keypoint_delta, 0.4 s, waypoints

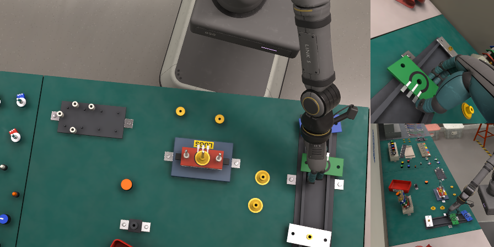R 289 1322 182, 9 100 -2, -6 -1 -100, 40, tips 12 12 105, 18 65 105, 3 65 105. Base. Camera 1344, -1 98 21, 100 1 0

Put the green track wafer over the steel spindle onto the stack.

R495482500499499484501499516t501512498i499492499m500495499
